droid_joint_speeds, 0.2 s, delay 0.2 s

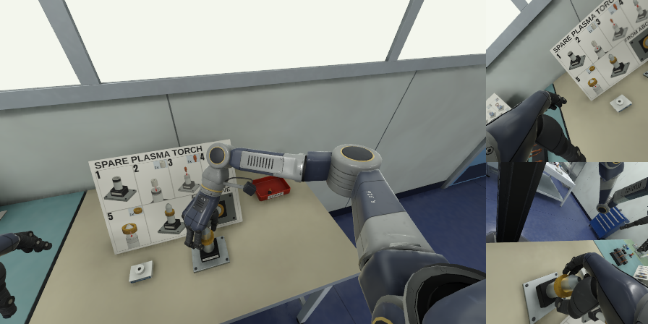R joints 21 85 -94 74 124 -78 -84, 431 -4 106, 0 1 -100, -66 75 1, 45, tips 15 16 124, 24 77 125, 6 77 125, -10 40 66, -22 39 59. L joints 85 61 -53 126 66 -101 20, 378 333 212, 0 0 -100, -100 0 0, 96, tips 15 12 123, 21 -106 124, 4 -106 125, -13 -107 122, -28 -104 102. Torso joints 543. Base. Camera 116 -23 615, 75 -21 -63, -27 -96 0

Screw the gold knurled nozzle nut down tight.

[-0.42, 0.01, 0.02, -0.41, -0.18, -0.64, -0.91, 0.52, 0.000, 0.000, 0.000, 0.000, 0.000, 0.000, 0.000, 0.000, 0.000, 0.000, 0.000, 0.000, 0.000, 0.000, 0.000, -0.01, 0.01, 0.00, 0.01, 0.00, 0.00, 0.01, 0.00, 0.000, 0.000, 0.000, 0.000, 0.000, 0.000, 0.000, 0.000, 0.000, 0.000, 0.000, 0.000, 0.000, 0.000, 0.000, 0.000, 0.000, 0.000, 0.00]
